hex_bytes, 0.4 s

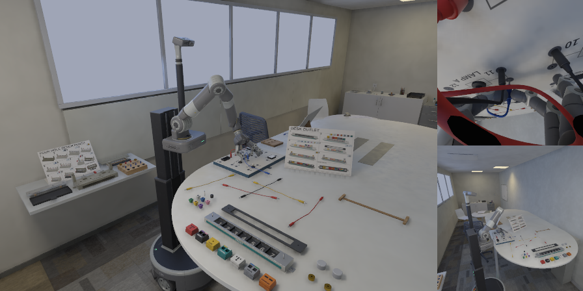R 193 741 1753, 33 79 -52, 92 -15 35, 4, tips 0 -16 158, 30 94 176, 0 11 161, -30 94 177. Base. Camera 798, -1 35 94, 100 2 0

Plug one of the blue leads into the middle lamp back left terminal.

82D8277F1800800800FFF8008157F68008008008007DC7E1800800800800800800
